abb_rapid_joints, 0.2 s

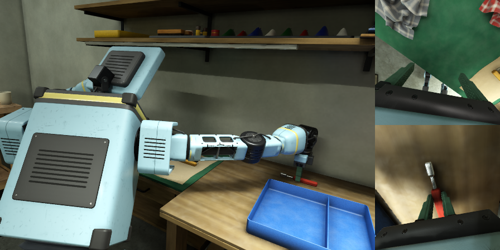R joints 111 81 -60 30 74 -96 -114, 332 -836 19, -1 -1 -100, 88 -47 -1, 21. L joints 135 24 -73 100 -77 109 -100, 476 81 169, 0 0 -100, 0 -100 0, 110. Torso joints 272. Base. Camera -710 -414 513, 96 9 -27, 11 -99 5
T_ROB_R: MoveAbsJ [110.8,80.5,-59.5,30.3,73.8,-96.0,-113.8], vmax, fine, tool0;
T_ROB_R: g_MoveTo 21.1;
T_ROB_L: MoveAbsJ [135.1,23.7,-72.8,99.9,-76.9,109.0,-100.2], vmax, fine, tool0;
T_ROB_L: g_MoveTo 110.0;
Set_torso [272.3];
Set_base [0.0,0.0,0.0];

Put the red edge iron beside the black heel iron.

T_ROB_R: MoveAbsJ [111.5,81.5,-59.2,32.4,73.5,-97.3,-112.8], vmax, fine, tool0;
T_ROB_R: g_MoveTo 9.0;
T_ROB_L: MoveAbsJ [135.1,23.8,-72.7,100.0,-76.8,109.0,-100.2], vmax, fine, tool0;
Set_base [0.0,-0.2,0.0];
